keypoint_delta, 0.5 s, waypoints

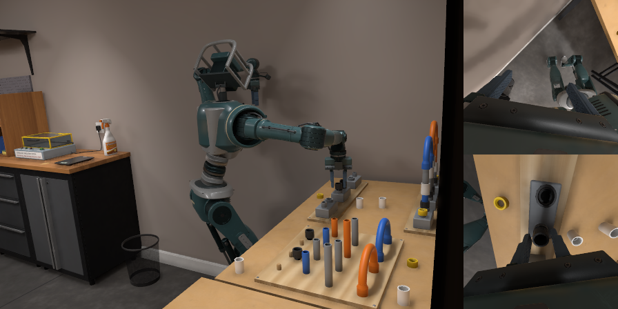R 427 513 1622, -1 100 -1, 98 0 -21, 39. L 116 174 2141, 0 100 -1, 7 -1 -100, 110. Base. Camera 585, -2 21 98, 100 8 0

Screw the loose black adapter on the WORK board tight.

R500500500519499444482499557 B500500500
